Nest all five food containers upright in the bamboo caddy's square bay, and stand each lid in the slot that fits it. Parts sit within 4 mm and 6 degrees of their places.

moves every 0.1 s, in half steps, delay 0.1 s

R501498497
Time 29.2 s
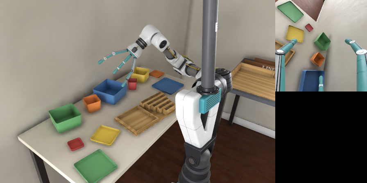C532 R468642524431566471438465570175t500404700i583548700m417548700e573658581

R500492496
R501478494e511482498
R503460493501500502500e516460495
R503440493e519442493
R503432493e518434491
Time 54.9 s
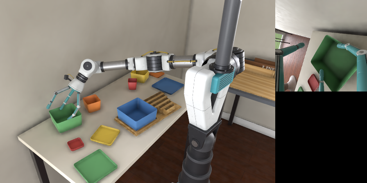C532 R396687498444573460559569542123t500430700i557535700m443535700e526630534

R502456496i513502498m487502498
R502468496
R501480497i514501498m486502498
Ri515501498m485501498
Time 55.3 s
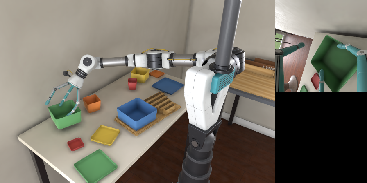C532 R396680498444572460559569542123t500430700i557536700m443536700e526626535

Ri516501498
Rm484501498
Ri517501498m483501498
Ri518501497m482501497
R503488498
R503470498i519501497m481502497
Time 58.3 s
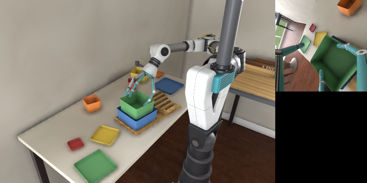C532 R496670505450572453553569550122t500430700i557534700m443534700e610622581

R501528497i536506492m464505492
Ri537506492
Ri537506491m463506491
Ri538506491m462506491
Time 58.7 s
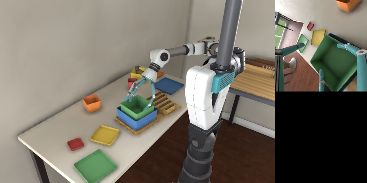C532 R496677505450573453553569550122t500430700i557534700m443534700e610625581

Ri539507491
Rm461506491
Ri540507490m460506490
R501502497
R499508498502500499500i541507490m459507490
R497518499i542507490m458507490
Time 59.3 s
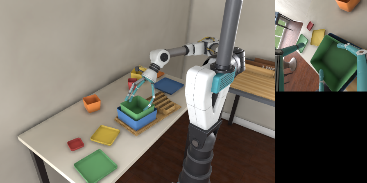C532 R496677505450573453553569550122t500430700i557534700m443534700e610625581

R496528498502498496500i542508489m458507489
R496532498i543508489m457507489
R498530497i544508489
R499522498502500499500i544508488m456507488
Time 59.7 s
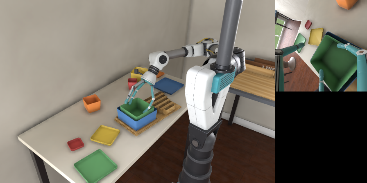C532 R496682505452574453554567551122t500430700i557534700m443534700e609627580

R501516497i545508488m455507488
R501510497i546508488
Rm454508488
Ri547509487m453508487
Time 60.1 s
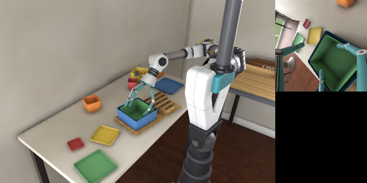C532 R496684505452574453554567551122t500430700i557534700m443534700e609628580

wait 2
Rt500504500i510500498m490499498
Ri501498499m499498499
Rt500504500i499498500m502498500
Rt500501500i498499500
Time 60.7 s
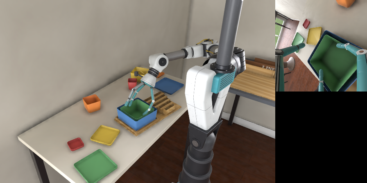C532 R496685505452574454554567551118t500433700i557532699m443532699e609628580

Rt500509500i487493500m513493500
Rt500520500i474486499m526485499
Rt500528498i467482496m533481496
Rt500493500i511507500m489507500
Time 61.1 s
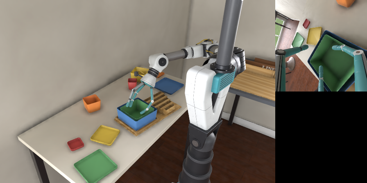C532 R496685505452574454554567551077t500450700i537521699m463521699e609628580

hold
hold
hold
Ri502501500
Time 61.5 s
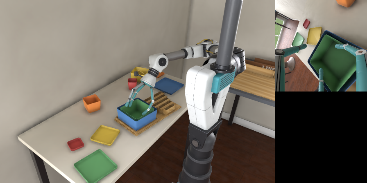C532 R496685505452574453554567551112t500438700i554531700m446531699e609628580

Rm499500500
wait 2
R501480497t500505500i495497500m505497500e505484504
R501460502t500510500i490494500m510494500
R502444525500506500500t500511500i490494500m510494500
R502440556500512500500t500511500i490494500m510494500
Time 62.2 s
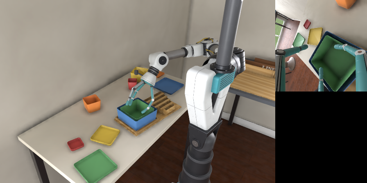C532 R496680506451574454554567551092t500447700i545526700m455526699e609625581

R504448592502520499500t500501500i498499500m502499500
R505458620502526499500t500510499i487492499m513493499
R509472637501530497500t500502500i498499500m502499500
R510480643499534498500t500505500i497498500m503498500
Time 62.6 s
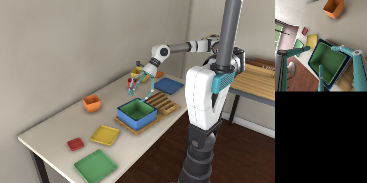C532 R496674523447575461561566544070t500457699i535520699m465520699e619621581

R509484644500538500500
R509488644502540499500
R507490645502542499500e553480490
R507492645502542499500
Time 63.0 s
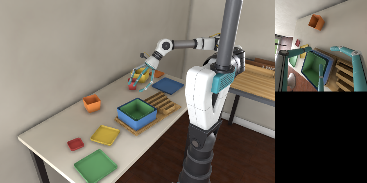C532 R497672548440575472569566530073t500457700i537521699m463521699e629618579

R507496645502544499500
R509496644502544499500
R509498644502544499500
R509500644502544499500
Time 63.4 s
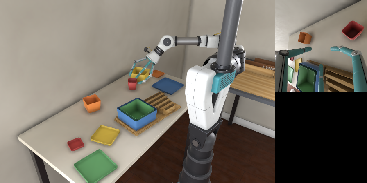C532 R498671572436575487574566513073t500457700i537521699m463521699e633616578

R509502644501544497500
R509504644502544496500
R509504644503542498500
R507506645503540498500e484494505
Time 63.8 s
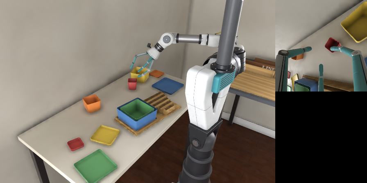C532 R499672593435576500576565497073t500457700i537521699m463521699e634616578

R507510645502538499500e480496506
R508514642502536499500
R508518632502532499500
R509522618502528499500
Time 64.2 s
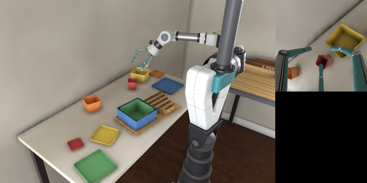C532 R500674618437577514575564482073t500457700i537521699m463521699e631615579

R507526593502522499500
R504528569502516499500
R502526541
R500520519503506501500
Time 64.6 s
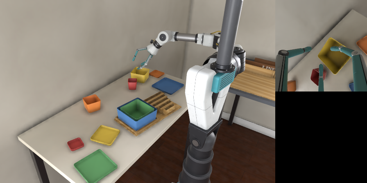C532 R501679633440577521573564474073t500457700i537521699m463521699e626617580

R500512504
hold
R501500497
hold
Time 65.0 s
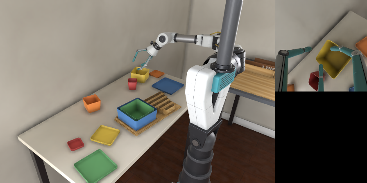C532 R501681635440577522572564473073t500457700i537521699m463521699e625618580

hold
R498504497
R498514497500502500500
R496524498
R498530497
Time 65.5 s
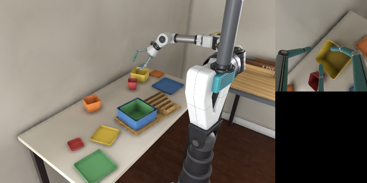C532 R501683635440577523572564473073t500457700i537521699m463521699e625619580

R498530497502502499500
R500528496
R500522496
R500514496
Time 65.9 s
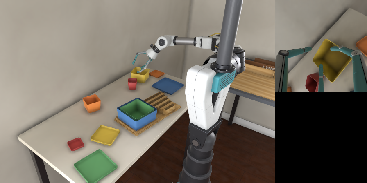C532 R501687636440577523572564472073t500457700i537521699m463521699e624620580

R500506496
hold
hold
hold
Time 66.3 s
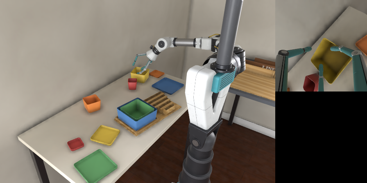C532 R501690636441577524572564472073t500457700i537521699m463521699e624621580

hold
hold
R498496497
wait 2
R500496496t500495500i505503500m495503500
Rt500489500i510506500m490506500
hold
R500496496
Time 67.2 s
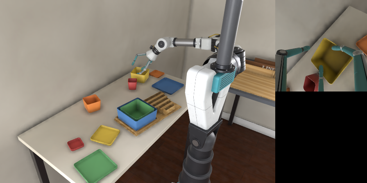C532 R501689635441577524572564472087t500447700i542525699m458525699e624621580

Ri506503500m494503500
Ri507503500m493504500
Ri507504500m492504500
Ri508504500m491504500
Ri508504500m490505500
Ri509504500m490505500
Ri510504500m489505500
Ri510505500m488505500
Ri511505500
Ri512505500m487506500
Ri513505500m486506500
Ri513505500
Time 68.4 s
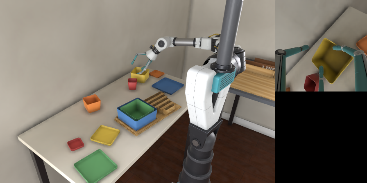C532 R501689635441577524572564472091t500446700i543527700m457526700e624621580

Ri514505500m485506500
Rm484506500
R501496497i515505500
R501490497i516505499m483507499
R501476497m482507499
R500460496500500500500i517504499
R500450496i518503499m481504499
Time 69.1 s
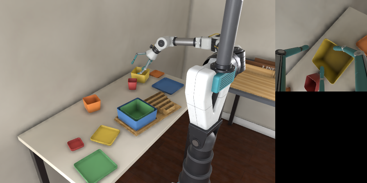C532 R501688636441577524572564472093t500446700i543529700m456529700e624620580

R500454496i519503499m481503499
R501466497i520502499m480502499
Rm479502498
Ri521502499m479501498
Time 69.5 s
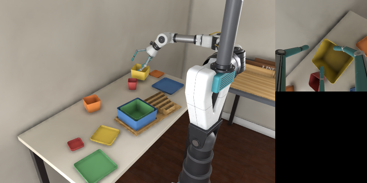C532 R501681635441577523572564472093t500446700i543528700m456529700e624618580

R500494496i522502499m478501498
hold
Ri523501498m477502498
Ri524501498m476502498
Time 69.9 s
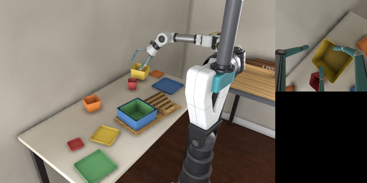C532 R501681635441577523572564472092t500446700i543528700m456528699e624618580

R501486497
R501468497i525502498m475502498
R500448486500502500500i526502498m474502498
R499430465
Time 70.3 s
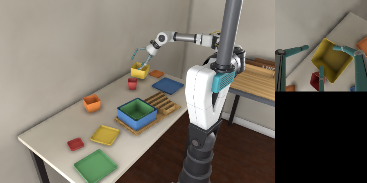C532 R501679635441577523572564472091t500446700i543526699m456527699e625617580

R498426433500506500500i527503498m473503498
R498434400500508500500i528503498m472503498e527462497
R495448373500510500500
R495458358500512500500i529504498m471503498
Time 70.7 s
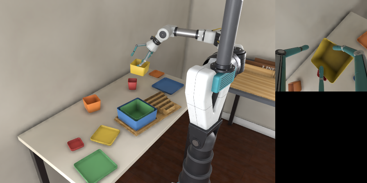C532 R500668625441577525571564470091t500446700i543526699m456527699e627613580

R494466350499514498500i530504498m470503498
R494472350499514498500i531504497m470504498
R495476347499516498500m469504498
R493476348500516500500i532504497m468504497
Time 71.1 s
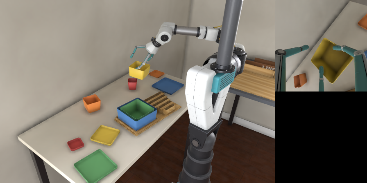C532 R500663603443577530568564465091t500446700i544526700m456526700e630608580

R495478347500518500500
R495480347500518500500i533504497m467504497e445480511
R495482347500518500500i534505497m466505497e427478511
R495486347499518498500e410478512
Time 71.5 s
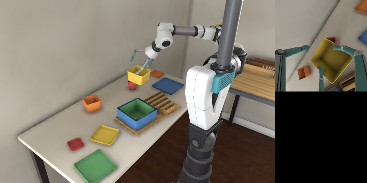C532 R499661579446577535564564458091t500446700i543526700m456526700e624606581

R493486348499518498500i535505496m465505496e392480509
R493488348499518498500i536505496e375482504
R495490347500516500500m464505496e357484491
R495494347500516500500i537505496m463505496e343486481
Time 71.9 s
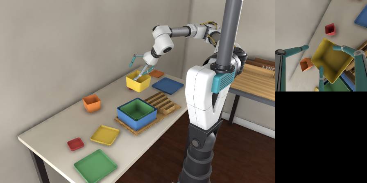C532 R498659556450577540560564452091t500446700i543526700m456526700e606602582

R495496347500516500500i538505496e334486470
R495500347500514500500m462505496e324474451
R495506347500514500500i539506495m461506495e322446433
R496516348500512500500i540506495
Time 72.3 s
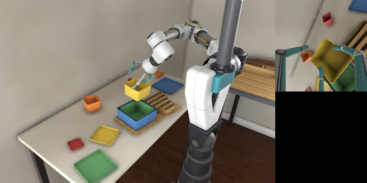C532 R498659532453577543556564447091t500446700i543526700m456526700e579599578

R498536373500510500500m460506495e352416405
R500566415i541506495e395434420
R501578457m459506495e439458449
R504580483499502498500i542506494m458506494
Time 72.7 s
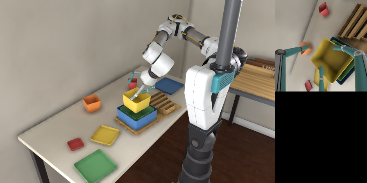C532 R497666513455576546553565445091t500446700i543526700m456526700e553588564

R502564496i543506494
R503546498i544507494m457507494
R502528496
Ri545507494m456507494
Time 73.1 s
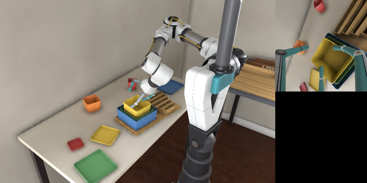C532 R497676513456577546553564444091t500446700i544526700m456526700e548591561

Ri545507493m455507493
Ri546507493
Rm454507493
Ri547507493m453507493
hold
R499502498i548507492m452508492
R499508498499500498500
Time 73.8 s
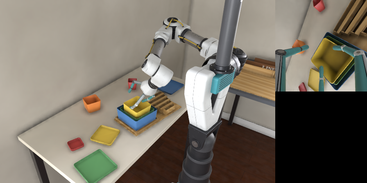C532 R497677512456577546553564444091t500446700i543526700m456526700e548592561

R497518499498500497500
R497528499495500496500i549507492m452507492
R497532499
R499530498
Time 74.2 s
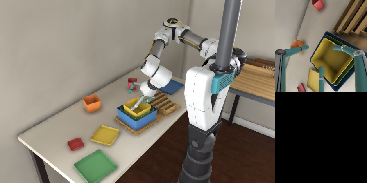C532 R497680513457578545554562443091t500446700i544526700m456526700e548593561

R501524497499500498500m451507492
R501518497
R501510497i549506492
hold
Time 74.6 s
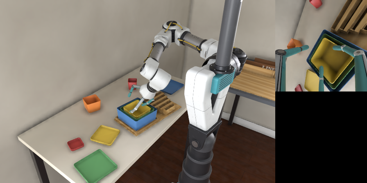C532 R497685513458579544554561442091t500446700i543526700m456526700e548597562

Rm451506492
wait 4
R501500497
Ri550506492
hold
Rm450506492
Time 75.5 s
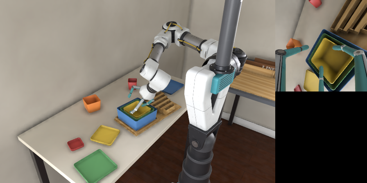C532 R497685513458579544555561442090t500446700i544525700m456525700e548597562

hold
R499500498
hold
Rt500503500i522501499m477500499
Rt500505500i504499500m496499500
Rt500505500i499499500m501499500
Ri496498500m504498500
R501498497t500513498i482490497m518490497
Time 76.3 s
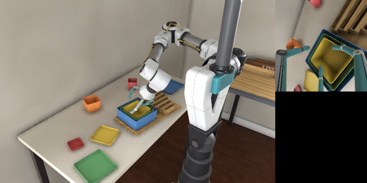C532 R497686513458579544554561442085t500451700i543524700m457524700e548597562

Rt500523496i469483493m531483493
Rt500498500i504503500m496503500
hold
hold
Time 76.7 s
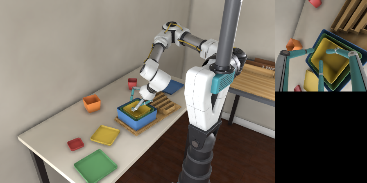C532 R497686513458579544554561442070t500456699i535520699m465520699e548597562

Ri506504501
hold
hold
R501480497t500503500i497499500m503499500e508480505
R497462499t500508500i493496500m507496500
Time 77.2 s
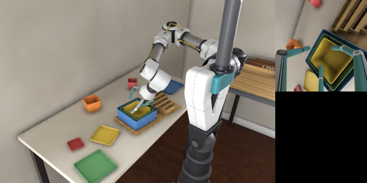C532 R497686513458579544554561442082t500453699i541524700m459523699e548597562

R478444507500502500500t500512500i490494500m510494500
R455438515500504500500t500512500i490494500m510494500
R421444529500506500500t500512500i490494500m510494500
R397456539500508500500t500503499i495497499m505497499
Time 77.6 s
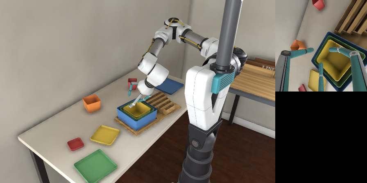C532 R493678515458579545554561442055t500467699i530518700m470517699e549592562

R380470546499510498500t500514496i481489494m518490495e493488493
R372480548499512498500t500502500i497498500m502499500
R369488550500512500500t500507499i491495498m509495498
R369496550500514500500t500495503i507504503m494504503
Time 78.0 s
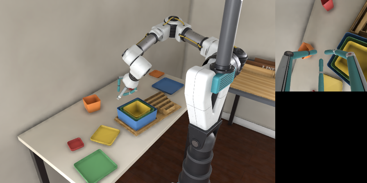C532 R472673523463580547551560438033t500476698i519511698m481511698e547590560

R368502553498514501500
R368506553498514501500
R370510552498512501500
R373516550501510502500
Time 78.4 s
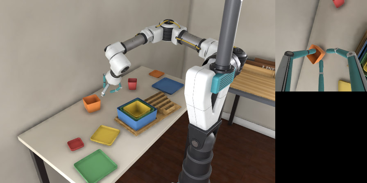C532 R454674531467581549546559434041t500473700i523513699m477514699e542593556

R381524545501510502500
R395528540501508502500
R419534530
R443536522499504503500
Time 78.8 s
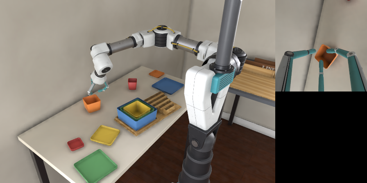C532 R436678539470581550543558431041t500473700i523514699m477514699e533599548

R469532510
R483524504
R494516499
hold
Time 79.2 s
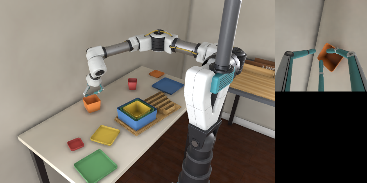C532 R430683541470581550541558430041t500473700i523514699m477514699e530603544

hold
hold
R501498497
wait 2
R501504497
R499512498502500499500
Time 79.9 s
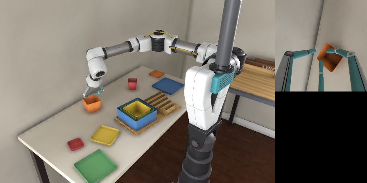C532 R430684541470581550541559430041t500473700i523514699m477514699e530604544

R499524498
R499532498
R501532497
R501528497
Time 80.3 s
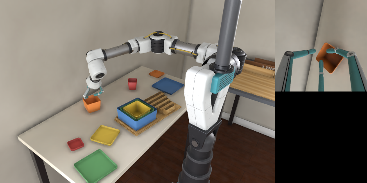C532 R430688541470581551541559431041t500473700i523514699m477514699e529607543

R501520497
R501514497
hold
hold
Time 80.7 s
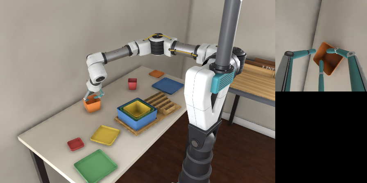C532 R430691541470581551541559431041t500473700i523514699m477514699e529608543

hold
hold
Rt500495500i505503500m495502500
Rt500489500i509505500m490505500
Ri509505500m491505500
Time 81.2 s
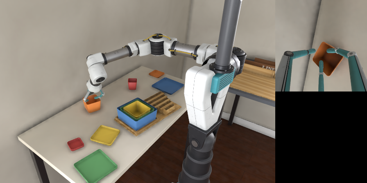C532 R430691541470581551541559431047t500470700i526515699m474515700e529608543

hold
Ri506503500m495503500
Ri506503501m494503501
Ri507504501m494504501
Ri507504501m493504501
Ri508504501
Ri509505501m492505501
Rm491505501
Ri510505501
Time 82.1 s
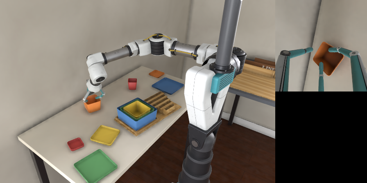C532 R430691541470581551541559431059t500462700i530518699m470518699e529608543

Rm490505501
Ri511505502m489505501
Ri512505502m489506501
Rm488506501
R500498496i513505501
R501490497i514505501m487506501
R501478497m486506501
R501462497i515504501m485505501
R501452497e500468500
